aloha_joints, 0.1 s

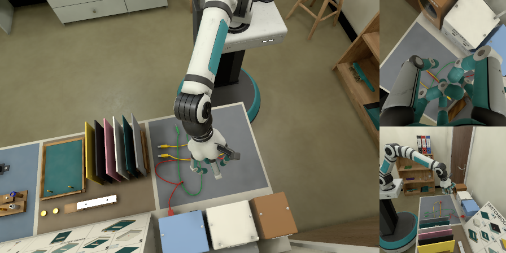R joints 28 31 79 21 60 66, 680 -241 210, 32 18 -93, -18 -95 -24, 42, tips 0 -27 147, 26 -8 108, 21 28 147, -15 21 147, 20 6 93. Torso joints 554. Base. Camera 859 -324 927, -40 4 -91, 19 98 -4
[0.487, 0.540, 1.373, 0.361, 1.047, 1.156, 0.27, 0.000, -0.027, 0.147, 0.026, -0.008, 0.108, 0.021, 0.028, 0.147, -0.015, 0.021, 0.147, 0.020, 0.006, 0.093, 0.554, 0.000, 0.000, 0.000]

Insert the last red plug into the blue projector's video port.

[0.480, 0.555, 1.384, 0.361, 1.055, 1.316, 0.27, 0.000, -0.027, 0.147, 0.026, -0.008, 0.109, 0.021, 0.028, 0.147, -0.015, 0.021, 0.147, 0.020, 0.006, 0.093, 0.554, 0.000, 0.000, 0.001]
